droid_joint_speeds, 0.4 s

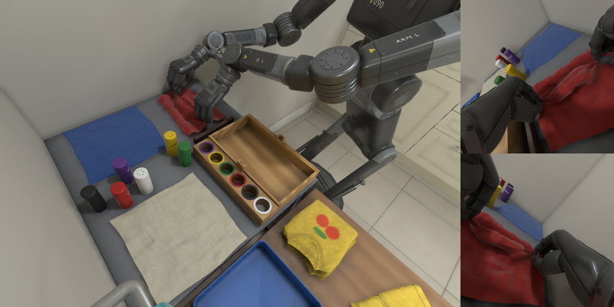R joints 21 22 -11 71 57 -33 -38, 597 -252 40, 38 17 -91, 84 35 42, 0, tips 18 47 121, 21 60 126, 3 53 124, -13 50 122, -27 52 109. L joints 61 -12 -94 50 25 -76 99, 529 -97 40, 3 0 -100, -93 -37 -3, 0, tips 17 -46 121, 18 -59 126, 4 -53 123, -13 -51 122, -27 -53 109. Torso joints 397. Base. Camera 675 500 608, -25 -57 -78, -95 30 8

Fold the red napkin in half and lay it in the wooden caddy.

[-0.03, 0.03, 0.02, 0.15, -0.14, -0.10, 0.17, 1.00, 0.000, 0.000, 0.000, 0.000, 0.000, 0.000, 0.000, 0.000, 0.000, 0.000, 0.000, 0.000, 0.000, 0.000, 0.000, 0.04, 0.07, 0.05, 0.17, 0.02, -0.10, 0.01, 1.00, 0.000, 0.000, 0.000, 0.000, 0.000, 0.000, 0.000, 0.000, 0.000, 0.000, 0.000, 0.000, 0.000, 0.000, 0.000, 0.000, 0.000, 0.000, 0.000]
